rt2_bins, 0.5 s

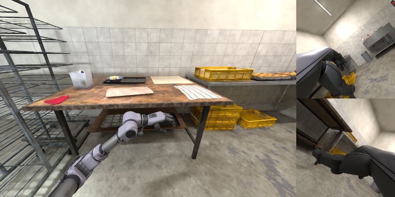R 479 -161 432, 59 29 -75, 68 33 66, 35, tips 99 30 87, 24 81 125, 5 80 125, -13 77 121, -31 61 110. L 589 352 812, 62 -30 -72, -64 34 -69, 47, tips 15 -15 124, 23 -77 125, 5 -78 125, -14 -78 122, -35 -78 109. Base. Head 52 23. Camera 218 73 1180, 57 72 -39, 78 -62 0

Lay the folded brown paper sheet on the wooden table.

1 128 128 128 128 128 128 161 128 128 128 128 128 128 128 128 128 128 128 128 128 128 128 128 128 128 128 128 128 130 128 128 128 128 128 128 128 128 128 128 128 128 128 128 128 128 128 128 128 128
